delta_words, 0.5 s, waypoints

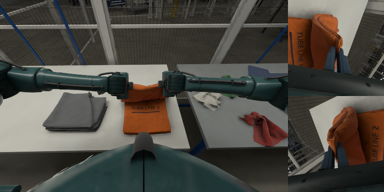R 107 403 443, -3 69 72, 1 72 -69, 8. L -93 395 421, -2 70 72, -2 -72 70, 7. Base. Head 0 48. Camera 1421, 0 74 67, 100 0 0

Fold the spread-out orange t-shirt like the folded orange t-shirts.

R left 1 up 49 away 44 tipnear 3 close 2 L left 1 up 49 away 48 tipnear 3 close 3 B500500500 E500500
